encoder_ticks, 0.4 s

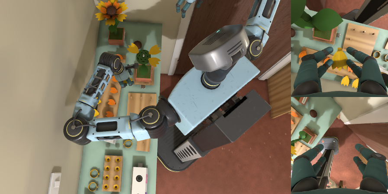R joints 126 64 -106 118 -69 97 -36, 398 -246 353, 1 0 -100, -1 -100 0, 74, tips 19 -45 131, 19 45 131, -19 45 131, -19 -45 131. L joints 72 61 -81 124 92 -81 32, 357 153 177, -14 -24 -96, -87 49 1, 30, tips 19 24 131, 19 -23 131, -19 -25 131, -19 26 131. Torso joints 758. Base. Camera -39 364 1284, 23 -19 -95, -63 -78 0
3486,2775,837,3393,1261,3150,1639,74,19,-45,131,19,45,131,-19,45,131,-19,-45,131,2863,2742,1126,3463,3096,1131,2417,30,19,24,131,19,-23,131,-19,-25,131,-19,26,131,758,0,0,2048

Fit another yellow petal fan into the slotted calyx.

3486,2776,838,3394,1261,3150,1639,75,19,-46,131,19,46,131,-19,46,131,-19,-46,131,3011,2552,1198,3405,3155,973,2713,30,19,24,130,19,-22,130,-19,-23,130,-19,24,131,758,0,0,2048
